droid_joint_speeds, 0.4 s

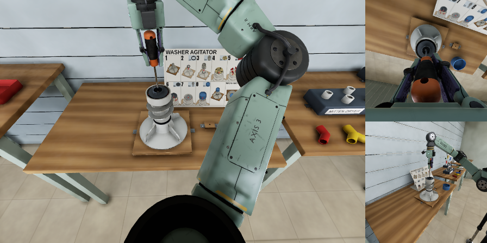R joints 34 113 -65 84 113 -115 -137, 700 110 374, 0 0 -100, 31 -95 0, 29. Torso joints 601. Base. Head 2 49. Camera 234 2 608, 66 2 -75, 3 -100 0

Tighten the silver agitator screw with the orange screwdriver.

[0.07, 0.11, -0.14, 0.02, 0.12, 0.15, 0.88, 1.00, -0.002, 0.000, 0.000, 0.000, 0.00, 0.00]
